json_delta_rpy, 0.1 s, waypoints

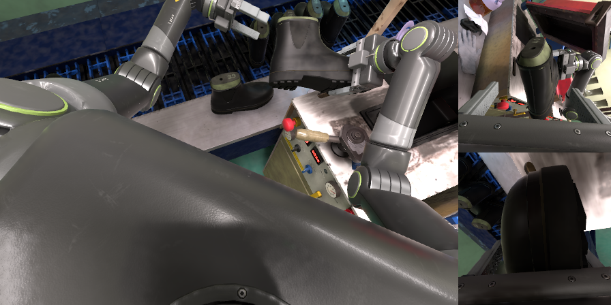R 618 -72 318, 23 48 -85, -88 -27 -40, 93. L 631 172 372, 11 -96 -26, -45 -28 85, 110. Camera 111 25 803, 33 15 -93, 41 -91 0

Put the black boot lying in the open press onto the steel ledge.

{"right": {"position": {"x": -0.3, "y": 15.3, "z": 0.0}, "rotation": {"roll": 7.0, "pitch": 1.4, "yaw": -7.1}, "grip": 0.76}, "left": {"position": {"x": 0.3, "y": -15.2, "z": 12.0}, "rotation": {"roll": -4.4, "pitch": 4.7, "yaw": -1.9}}}
